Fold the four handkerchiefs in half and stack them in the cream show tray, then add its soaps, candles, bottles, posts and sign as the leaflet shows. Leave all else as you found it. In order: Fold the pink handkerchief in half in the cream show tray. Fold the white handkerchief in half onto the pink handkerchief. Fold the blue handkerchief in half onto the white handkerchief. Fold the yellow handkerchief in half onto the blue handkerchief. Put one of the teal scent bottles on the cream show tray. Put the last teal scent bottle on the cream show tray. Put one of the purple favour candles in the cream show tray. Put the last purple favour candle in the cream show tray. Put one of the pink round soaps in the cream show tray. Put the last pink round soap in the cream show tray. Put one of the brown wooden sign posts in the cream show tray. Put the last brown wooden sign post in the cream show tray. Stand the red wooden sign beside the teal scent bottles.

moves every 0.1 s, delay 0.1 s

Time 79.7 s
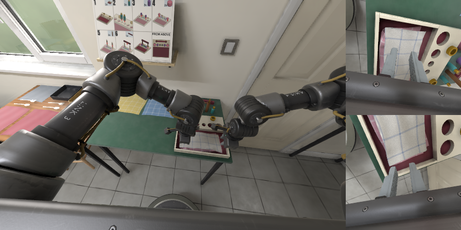C549 R565643331504597525514474596024e616547315 L515644338504595529514470594024e462548333 E503549

R495485513493500501500 L495485514496500500500
R495486512493500501500 L495486514496500500500
R496488511494500501500 L496488512496500501500
R497491510496500501500 L497490511
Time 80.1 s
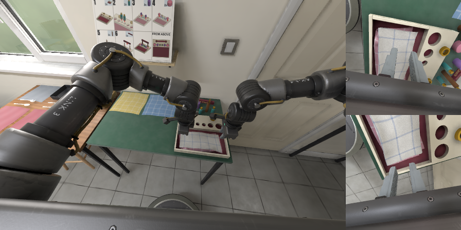C549 R563636337502599513515487598024e614539315 L513636344504598522515478596024e456542333 E503549

R498495506 L498494507499500500500
R499498502499500500500
hold
hold
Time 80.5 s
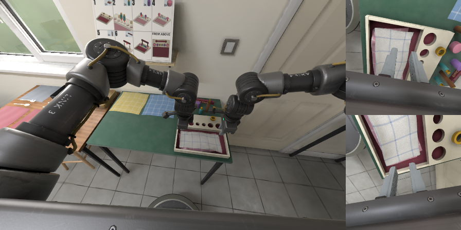C549 R563634339502599510515490598024e613538315 L512634347503598520515480597024e455541333 E503549

L494501504
L488501509501500500497
L485502513
L483503514502500500500
